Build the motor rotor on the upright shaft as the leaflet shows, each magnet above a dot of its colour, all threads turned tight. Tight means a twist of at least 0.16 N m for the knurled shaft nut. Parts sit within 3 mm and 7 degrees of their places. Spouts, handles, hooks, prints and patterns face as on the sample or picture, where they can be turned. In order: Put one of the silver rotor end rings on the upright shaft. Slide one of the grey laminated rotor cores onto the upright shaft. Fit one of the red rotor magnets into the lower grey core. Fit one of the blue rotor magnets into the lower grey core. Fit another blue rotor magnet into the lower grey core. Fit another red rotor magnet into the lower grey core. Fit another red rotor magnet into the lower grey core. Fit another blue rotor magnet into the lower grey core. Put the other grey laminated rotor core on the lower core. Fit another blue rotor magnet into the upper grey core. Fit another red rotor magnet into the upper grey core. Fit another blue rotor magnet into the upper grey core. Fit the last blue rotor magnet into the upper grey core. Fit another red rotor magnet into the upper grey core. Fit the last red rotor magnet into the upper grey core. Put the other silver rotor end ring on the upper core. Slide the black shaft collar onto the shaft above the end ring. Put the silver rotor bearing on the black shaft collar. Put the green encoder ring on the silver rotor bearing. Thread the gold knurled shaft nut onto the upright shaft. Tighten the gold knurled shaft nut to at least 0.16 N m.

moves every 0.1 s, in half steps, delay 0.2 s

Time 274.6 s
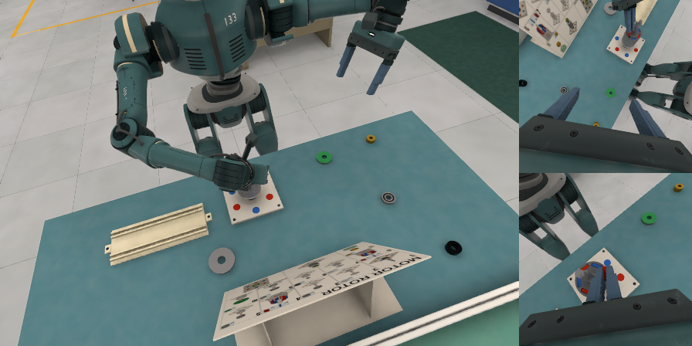C552 R478659374515576563597500477006e404619375 L545612400465591477443499582091e581595479

R495508503
R497510503
R498512500
R500512500
R500512500
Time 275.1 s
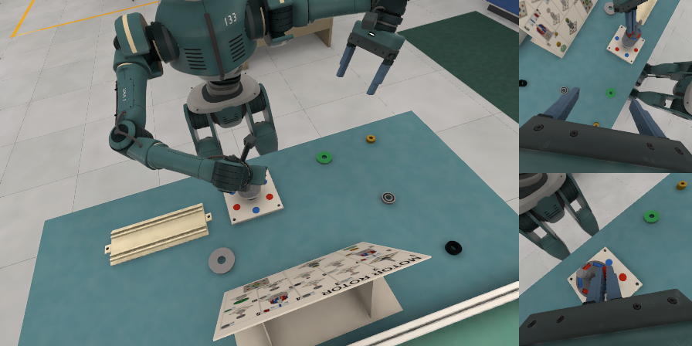C552 R477661375515576563597500477006e402620375 L545612400465591477443499582091e581595479

R500512500
R500514500
R500516500
hold
hold
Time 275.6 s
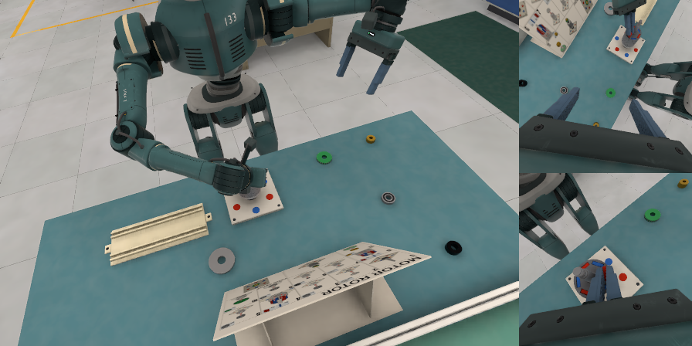C552 R477664375515576564597500477006e403621376 L545612400465591477443499582091e581595479

hold
R500500500500500500500
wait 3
R500500500500500500510
R500500500500500500506
hold
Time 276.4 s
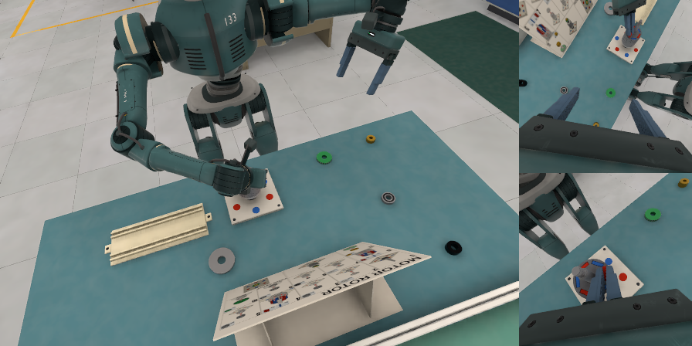C552 R477664375515576564597500477006e403622376 L545612400465591477443499582091e581595479

hold
hold
R500494500
R500486500
R500478500
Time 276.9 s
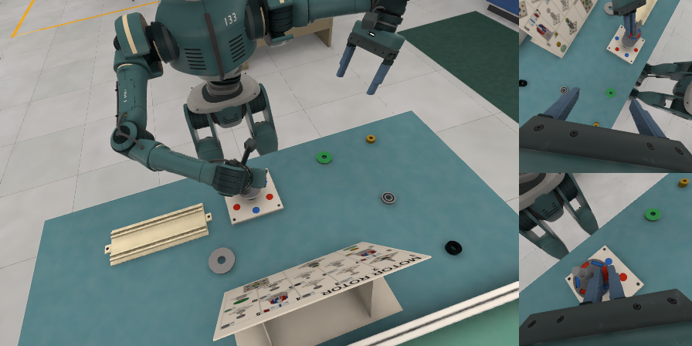C552 R477663375515576564597500477012e403621376 L545612400465591477443499582091e581595479

R500478500
R500486502
hold
hold
R500500498500500500488
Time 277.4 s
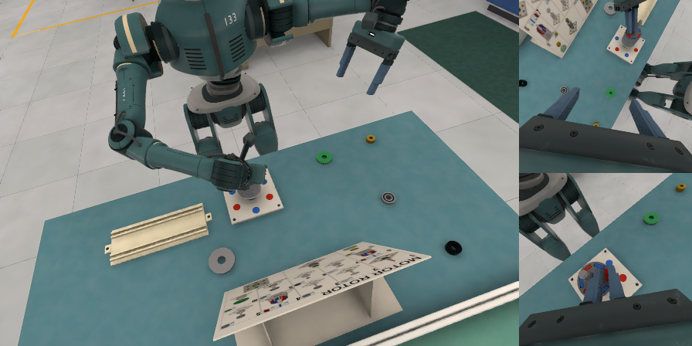C552 R477659375515576564597500477012e402620375 L545612400465591477443499582091e581595479

hold
hold
hold
hold
R500506502
